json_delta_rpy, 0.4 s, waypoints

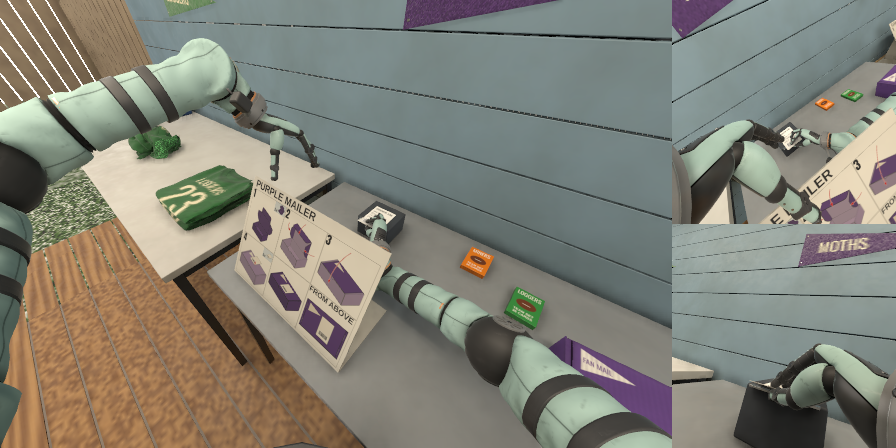R 717 11 84, 78 36 -52, 63 -39 67, 5, tips 13 33 105, 18 45 106, 3 56 105. L 568 170 351, -28 -21 -94, -77 63 9, 81, tips 13 10 103, 18 -88 105, 3 -89 106. Base. Head 9 35. Camera 146 15 597, 73 13 -67, 16 -99 -2

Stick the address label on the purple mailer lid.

{"right": {"position": {"x": -0.1, "y": -0.1, "z": 1.5}, "grip": 0.01, "thumb": {"thumb_x": 2.0, "thumb_y": 15.9, "thumb_z": -7.5}, "index": {"index_x": -2.0, "index_y": -11.7, "index_z": -5.5}, "middle": {"middle_x": 0.0, "middle_y": -5.1, "middle_z": -2.0}}, "left": {"position": {"x": 0.2, "y": 0.0, "z": -0.1}, "rotation": {"roll": 0.1, "pitch": 0.1, "yaw": 0.0}, "thumb": {"thumb_x": -0.4, "thumb_y": 0.4, "thumb_z": -0.3}, "index": {"index_x": 0.0, "index_y": -1.3, "index_z": -0.1}, "middle": {"middle_x": 0.7, "middle_y": 0.0, "middle_z": -0.8}}, "base": {"forward": 0.1, "left": 0.1, "turn_left": 0.0}}
